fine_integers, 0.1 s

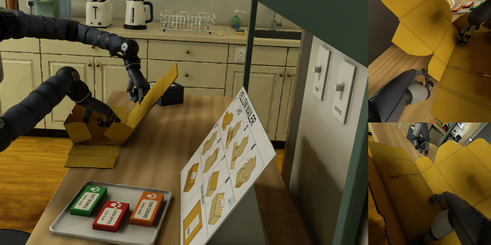R 480 -47 878, -2 -2 -100, 84 54 -2, 96, tips 16 -12 123, 24 106 124, 7 106 125, -10 40 66, -22 39 60. L 552 229 892, -27 -12 -96, -78 61 15, 0, tips 33 -78 95, 29 -110 121, 6 -40 64, -10 -38 58, -22 -37 55. Base. Camera 752 -1356 1425, 1 94 -35, 100 1 5
48020,-4671,87815,-15074,-27494,341,9600,1554,-1173,12320,2359,10564,12427,650,10604,12515,-972,4045,6570,-2160,3887,5975,55176,22947,89156,12651,-25437,-257,0,3306,-7780,9480,2903,-11037,12086,568,-4018,6403,-976,-3759,5849,-2199,-3746,5456,0,0,0

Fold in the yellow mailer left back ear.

47893,-4797,86322,-14819,-27143,1179,9576,1551,-1173,12322,2428,10562,12469,720,11066,12586,-979,3993,6505,-2159,3859,5939,52701,21920,89437,13007,-25455,226,0,3307,-7765,9491,2879,-11081,12077,566,-4019,6393,-979,-3763,5841,-2223,-3749,5404,3,-1,-1
